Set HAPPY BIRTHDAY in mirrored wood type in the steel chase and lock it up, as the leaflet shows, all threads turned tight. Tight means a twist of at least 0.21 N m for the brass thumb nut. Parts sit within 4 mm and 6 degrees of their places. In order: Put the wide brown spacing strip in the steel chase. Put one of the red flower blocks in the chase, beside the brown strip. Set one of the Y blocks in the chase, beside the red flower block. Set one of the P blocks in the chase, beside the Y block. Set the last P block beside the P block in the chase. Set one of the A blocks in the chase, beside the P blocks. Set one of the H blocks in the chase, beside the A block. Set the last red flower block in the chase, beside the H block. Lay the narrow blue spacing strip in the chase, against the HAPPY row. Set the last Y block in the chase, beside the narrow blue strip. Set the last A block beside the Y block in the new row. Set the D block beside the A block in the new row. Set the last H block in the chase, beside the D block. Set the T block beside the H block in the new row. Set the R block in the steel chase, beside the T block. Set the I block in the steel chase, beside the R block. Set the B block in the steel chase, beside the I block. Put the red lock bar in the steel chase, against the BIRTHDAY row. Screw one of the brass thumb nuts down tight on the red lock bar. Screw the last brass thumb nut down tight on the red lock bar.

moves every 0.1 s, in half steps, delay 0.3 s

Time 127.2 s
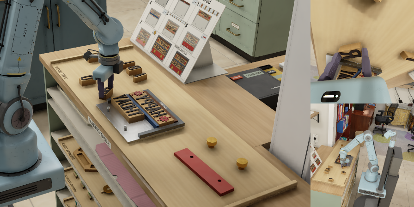C531 R470713626501600500537499593050e422605592

R500494500500500500490
R500474500
R503452495500502500500
R522442466500512500500
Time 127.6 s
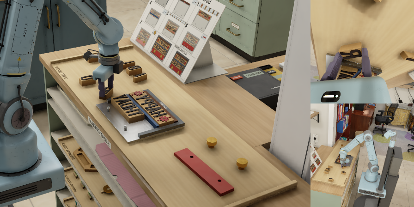C531 R470713626501600500537499593050e422605592

R545442436500526500500
R559454415500536502500
R568470404500540502500
R569484400500542500500
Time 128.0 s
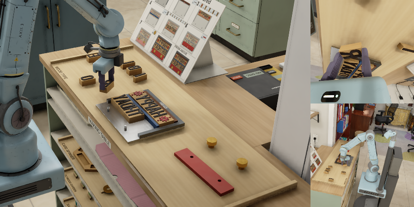C531 R472704623501600500541499591050e419603586

R569492398498544500500
R568498404498542500500
R565506408498540500500
R551516423500532500500
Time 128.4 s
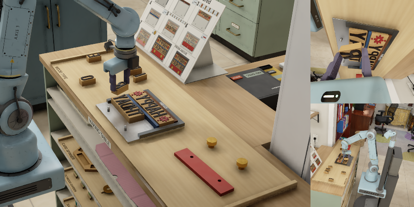C531 R488696600500600500569499572050e422603580

R537524443500520498500
R521526470500510498500e528510512
R506522491
R500514500
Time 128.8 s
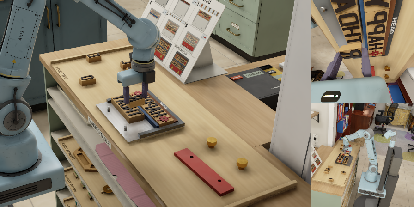C531 R501698582500600500586500551050e432605581

R500506500
hold
hold
hold
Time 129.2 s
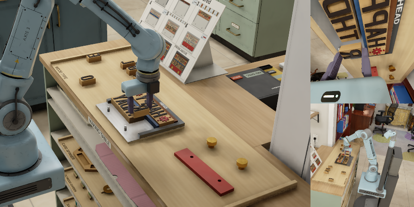C531 R502702579501600500587499549050e434606583

R498510500
R498520498
R498526498500502502500
R498526498
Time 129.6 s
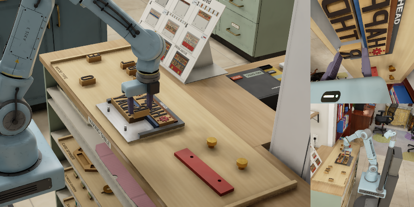C531 R502703579501600500587499549050e435606583

R500522500500500500500
R500514500
R500510502
R499506504
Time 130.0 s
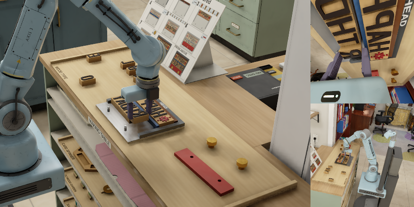C531 R502708579500600500587500549050e438608584

R499502504
R500500502
hold
hold
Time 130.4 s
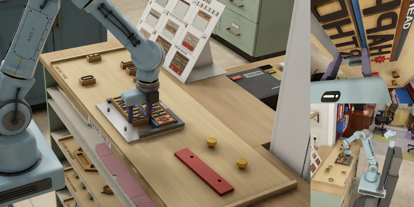C531 R502710579500600500587500549050e439608585

R500500502500500500510
hold
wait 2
R500496498
R500490500
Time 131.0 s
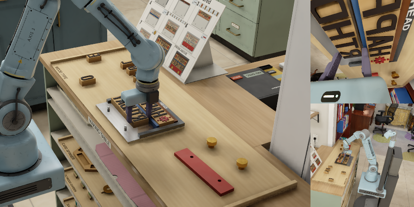C531 R502710580500600500587500549060e438608585

R502476502
R501460506
R501454533500498500500
R500460578500496500500
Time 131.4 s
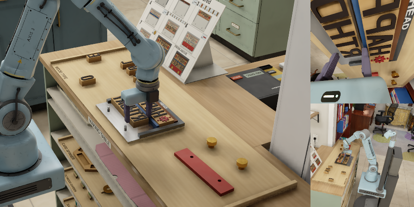C531 R502709580500600500587500549060e437607584

R499474608500494500500
R499482618500492500500
R498490622500490500500
R498496624500492500500
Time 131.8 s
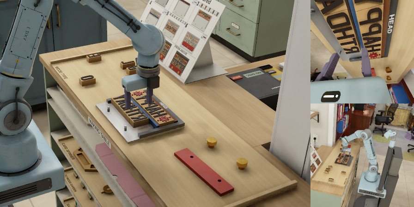C531 R502700591500600500586500551060e432606587

R498500624500492500500
R498504622500490500500
R499508618500490500500
R499512616502492500500
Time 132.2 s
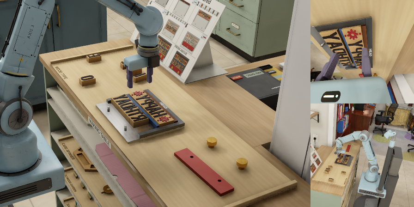C531 R501698618500600499583500556060e433609597

R499518600502494500500
R499524582
R501528553500498500500
R502528521
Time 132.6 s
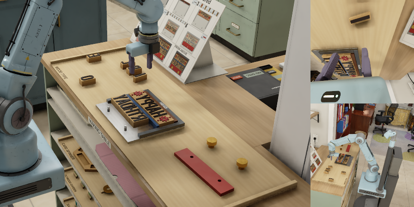C531 R501700644500600499579501561060e437616610

R500520502
R498510498
R500502500
hold
